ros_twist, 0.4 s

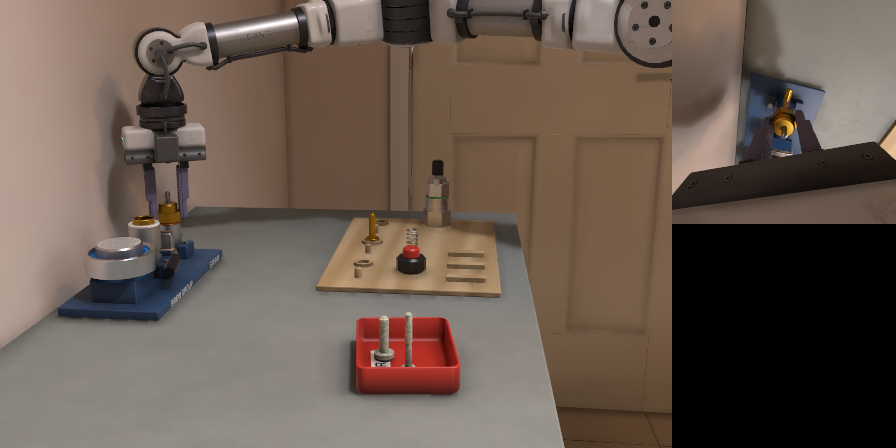R 901 -33 84, 1 0 -100, -89 -45 -1, 31. Base. Camera 474 1038 360, 16 -95 -26, -99 -16 -2

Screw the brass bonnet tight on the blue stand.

twist: {linear: {x: 0.000, y: 0.000, z: -0.001}, angular: {x: 0.00, y: 0.02, z: -1.68}}
gripper: {position: 0.000}
cmd_vel: {linear: {x: 0.000, y: 0.000}, angular: {z: 0.000}}
